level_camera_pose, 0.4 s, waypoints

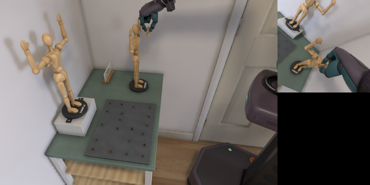R 37 359 829, 0 97 25, -99 -4 14, 0, tips 15 35 125, 16 56 125, 7 44 66, -10 41 59, -21 40 54. Camera 745, -1 67 74, 100 1 0
R509590457500597525401496514000t500500500i500500500m500500500r500500500l500500500

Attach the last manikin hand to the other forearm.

R502576492498597526401494514000t500506499i501494498
